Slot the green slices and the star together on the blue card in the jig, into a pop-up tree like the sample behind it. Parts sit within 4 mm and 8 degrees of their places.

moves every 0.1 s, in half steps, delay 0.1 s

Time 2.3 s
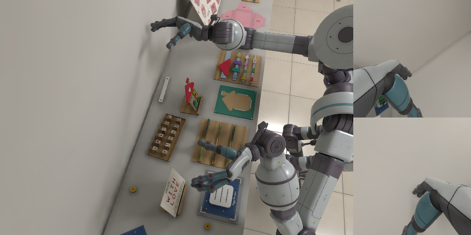C557 R487721498412509453453505588119t521486652i530630654m506630655e593792570 L518729356402505517517503598119t521513652i530370654m506370654e615819317

hold
L494484504501498503500
L485458509503496503500
L479438517506496507500
L478432525506496507500e454412480
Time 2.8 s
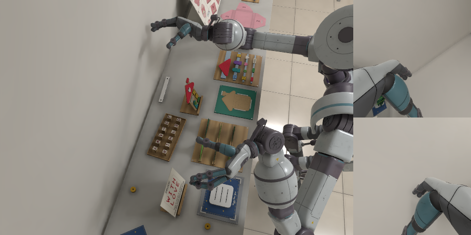C557 R487721497412509453453505588119t521486652i530630654m506630655e593792570 L515722358401502515515501599119t521513652i530370654m506370654e609811316

L477434527506496507500e464396473
L481434524505494509500e465402480
L483442523506494507500e454428502
L484446526506496507500
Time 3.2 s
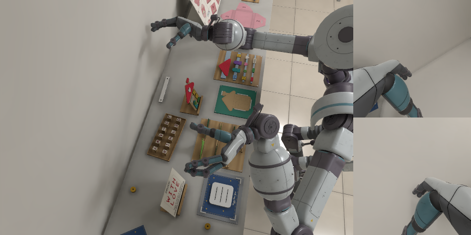C557 R487720497412509453453505588119t521486652i530630654m506630655e593792570 L511708363401496511511498599119t521513652i530370654m506370654e600793313

L481446529506496507500e425484548
L479440532505496509500e402508582
L477434538505494509500e382518612
L475428548507494509500e384500618
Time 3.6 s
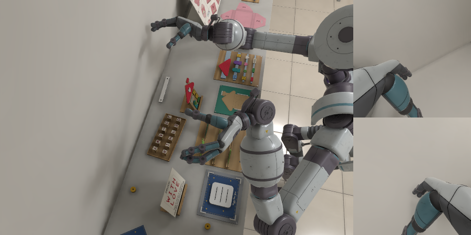C557 R487721497412509453453505588119t521486652i530630654m506630655e593792570 L507696369401491507508495600119t521514652i530370654m506370654e581792328

L475422557508492512500
L476418561509492515500
L477420564509492515500e426442590
L475424568510492513500e433440589
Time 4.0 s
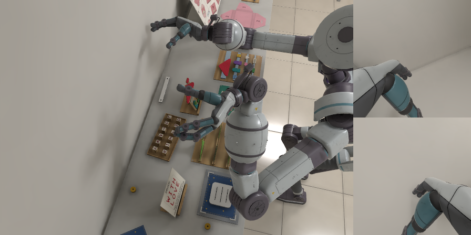C557 R487721498412509453453505588119t521486652i530630654m506630655e593792570 L502679381401483501503489599119t521514652i530370654m506370654e563783348

L474428570510492513500e441440590
L475430574510492513500e448444591
L476434575508492512500e455444589
L477438577508492512500e457460605
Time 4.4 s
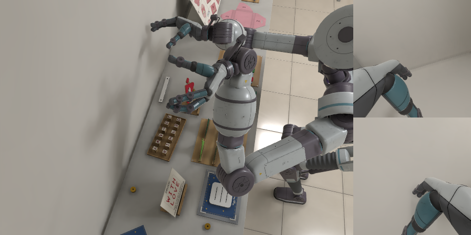C557 R487721498412509453453505588119t521486652i530630654m506630655e593792570 L498666394403476494498484599119t521514652i530370654m506370654e554774362

L477442579510492513500e456482636
L478448582509492515500e462496664
L477454584508492512500e472506675
L478460586508492512500e485500661
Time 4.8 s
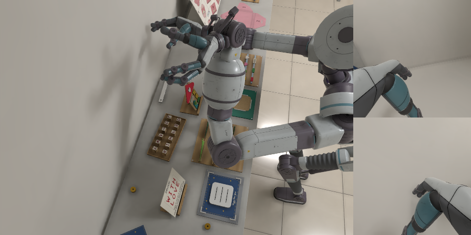C557 R487721498412509453453505588119t521486652i530630654m506630655e593792570 L493653412406468487494477597119t521514652i530370654m506370654e544768398

L478466586510492513500e497494649
L482476577510492513500e503488610
L486486564507494509500e503482563
L490494539503494508500e501484518
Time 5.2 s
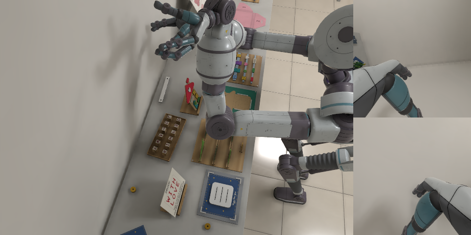C557 R487721498412509453453505588119t521486652i530630654m506630655e593792570 L490647426409463480491471595119t521514652i530370654m506370654e544766418

Le499490502
hold
L501500498
hold
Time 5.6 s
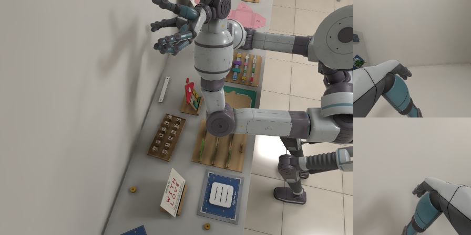C557 R487721497412509453453505588119t521486652i530630654m506630655e593792570 L489647429411460478490470595119t521514652i530370654m506370654e544763421

hold
hold
hold
B499502500
B497505499
